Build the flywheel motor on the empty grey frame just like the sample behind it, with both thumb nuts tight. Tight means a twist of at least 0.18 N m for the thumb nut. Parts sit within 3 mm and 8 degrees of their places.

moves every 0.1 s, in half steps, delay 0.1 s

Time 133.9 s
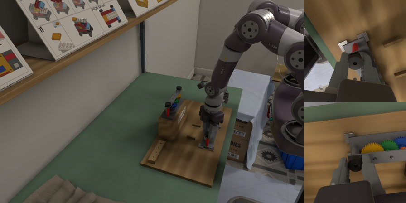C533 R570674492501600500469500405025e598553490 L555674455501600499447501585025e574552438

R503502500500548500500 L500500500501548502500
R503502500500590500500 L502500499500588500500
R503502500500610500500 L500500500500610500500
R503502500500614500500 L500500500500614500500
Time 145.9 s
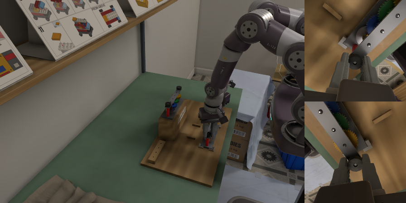C533 R571675492500600500435500576024e598554490 L555674454501600500600499502023e573552439

R501500502500614500500 L501504502501614502500
R501500502500614500500 L501504502501614502500
R501500502500614500500 L501504502500614500500
R501500502500614500500 L501504502500614500500
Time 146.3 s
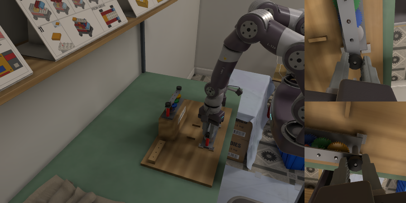C533 R571675492500600500513500599024e598554490 L555674454501600500568499427023e573552439

R501500502500614500500 L501504502501614502500
R501500502500614500500 L503504500501614502500
R501500502500614500500 L503504500500614500500
R501500502500606500500 L501504502500608500500
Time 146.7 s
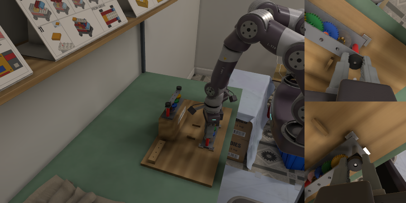C533 R571675492501600500582500557024e598554490 L555674455500600500491500400023e573552439

R501500502500566500500 L503504500500568500500
R501500502501526502500 L503504500500526500500
hold
hold
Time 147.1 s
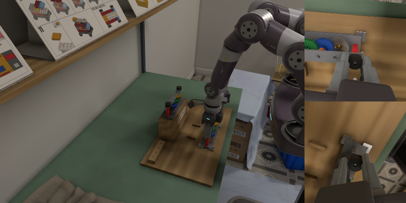C533 R571675492500600500598500519024e598554490 L555674455500600500452500412023e573552439

R501500502500498500510 L503504500500498500510
R501500502500498500507 L503504500500498500508
hold
hold
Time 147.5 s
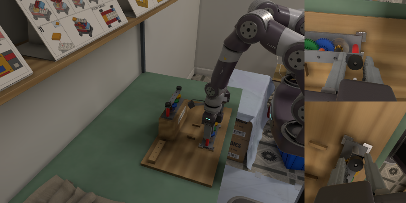C533 R570674492500600500598500520031e598554490 L555674455500600499452500412031e573552439

R503502500500492500500 L500500500500492500500
R503502500500452500500 L500500500500454500500
R502502499500410500500 L500502500500410500500
R502502499500390500500 L502502499500388500500
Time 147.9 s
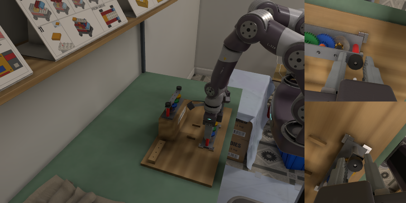C533 R571674492500600500591500542031e598554490 L555674455501600499473500404031e573552439

R502502499500386500500 L502502499500386500500
R502502499500384500500 L502500499500386500500
R502502499500384500500 L502500499500384500500
R500502500500386500500 L502502499498384501500
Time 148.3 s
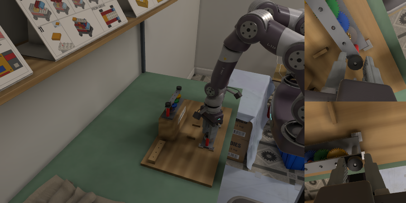C533 R571675492501600500529500596031e598554490 L555674455501600500554500416031e573552439

R500502500500386500500 L502502499498384501500
R502502499500386500500 L500502500500386500500
R503500500500384500500 L500500500500386500500
R503500500500384500500 L502500499500384500500
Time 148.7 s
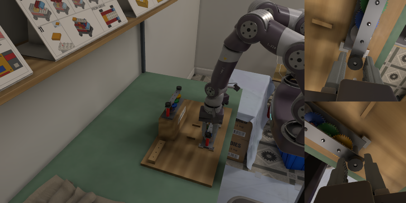C533 R571675492501600500448500586031e598554490 L555674455500600499599500485031e573552439

R500502500500384500500 L503500500500384500500
R502502499500386500500 L503502500500386500500
R502502499500386500500 L500502500501386502500
R502502499500384500500 L500502500501384502500
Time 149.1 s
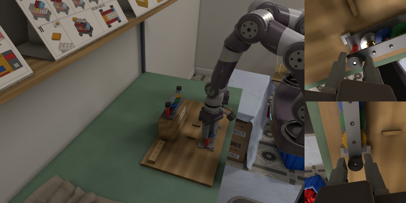C533 R571675492501600500404501528031e598554490 L555674455500600499583500555031e573552439

R500502500500384500500 L502502499500384500500
R500502500498386501500 L503502500502384499500
R500502500498388501500 L501502502502388499500
R503502500500398500500 L500500500500400500500
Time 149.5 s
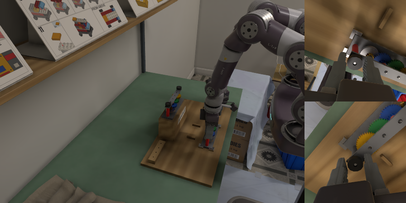C533 R570675492501600500415501447031e598554490 L555674455500600500513500599031e573552438

R503500500500416500500 L502500499500416500500
R502500499500442500500 L502502499500442500500
R502502499500466500469 L500502500500466500469
R500502500500484500500 L501502502500484500500
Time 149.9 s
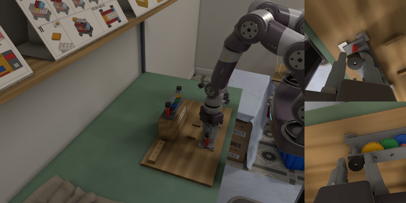C533 R571674492501600500465501406031e598554490 L555674455501600499451501587028e573552438

hold
hold
R500502500498510501500 L503500500501510502500
R500502500500548500500 L503502500501548502500
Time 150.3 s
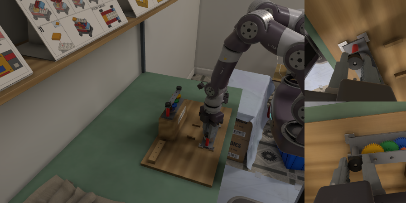C533 R571675492501600500468501405025e598554490 L555674455501600499448501585024e573552438

R500502500500590500500 L500502500500590500500
R500502500501610502500 L500502500500610500500
R501502502501614502500 L500500500500614500500
R503502500501614502500 L503500500500614500500
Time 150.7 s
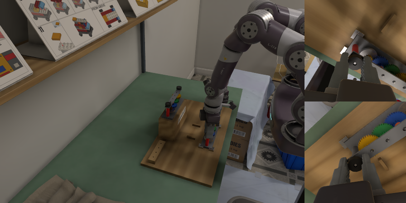C533 R570675492501600500418501443025e598554490 L555674455500600500509500600024e573552438

R503502500500614500500 L502502499500614500500
R503502500500614500500 L502502499500614500500
R501502502500614500500 L502502499500614500500
R501502502500614500500 L502502499500614500500
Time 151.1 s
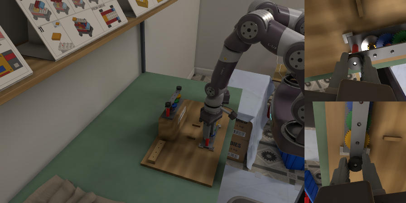C533 R570675492500600500403500523025e598554490 L555674455500600500580500560024e573552438

R503502500500612500500 L502502499500614500500
R503502500500612500500 L502502499500614500500
R503502500502614499500 L502502499500614500500
R503502500502614499500 L502502499500614500500
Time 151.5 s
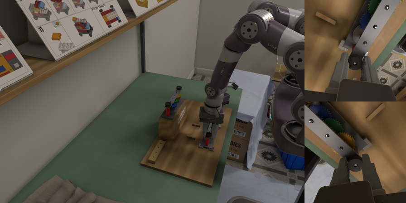C533 R570675492500600500452500587025e598554490 L555674455500600500598500480024e573552438

R503502500500614500500 L502502499500614500500
R501500502500614500500 L501502502500614500500
R501500502500614500500 L501502502500614500500
R503500500500614500500 L501502502500614500500
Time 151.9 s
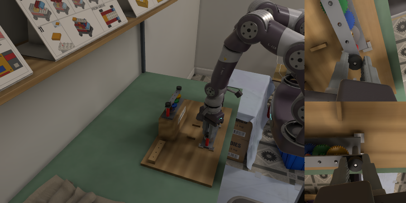C533 R570675492500600500523500597025e598554490 L555674455500600500560500420024e573553438

R503500500500614500500 L503502500500614500500
R503500500500614500500 L503502500500614500500
R501500502502606499500 L501502502500606500500
R501500502500568500500 L501502502500568500500
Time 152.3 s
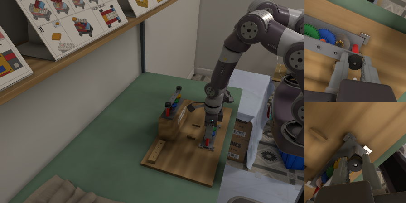C533 R570675492500600500592500539025e598554490 L555674455501600500471500404024e573553438

hold
hold
hold
R501500502500500500510 L503502500500500500510
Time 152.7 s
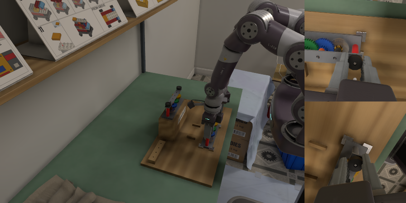C533 R570675492500600500598500520025e597554490 L555674455501600500452500412024e573553438

R501500502500500500506 L503502500500500500507
hold
R502502499
R502502499500476500500 L500502500500476500500
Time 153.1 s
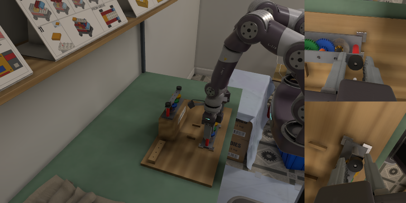C533 R571675492500600500598500520031e598554490 L555674455501600500452500412031e573553438

R502502499500432500500 L500502500500432500500
R502502499500402500500 L502500499500402500500
R502502499500392500500 L502500499500392500500
R502502499500390500500 L502502499498390501500
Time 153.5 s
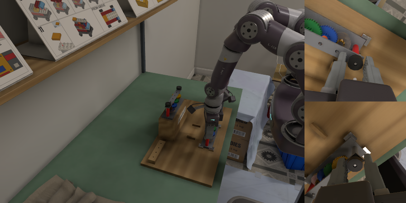C533 R571675492500600500576500566031e598554490 L555674455501600500502500400031e573553438

R500502500500390500500 L500502500498390501500
R500502500500398500500 L500502500500398500500
R502500499500410500500 L502500499500410500500
R502500499500432500500 L502500499500432500500
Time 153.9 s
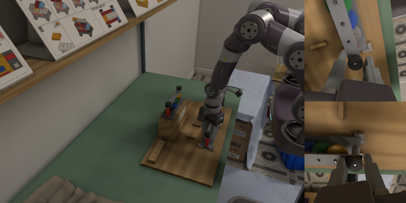C533 R570675492500600500509500600031e597554490 L555674455500600500571499429031e573553438

R502502499500456500500 L502502499500458500500
R501502502500478500469 L502502499500478500469
hold
L503502500500498500500
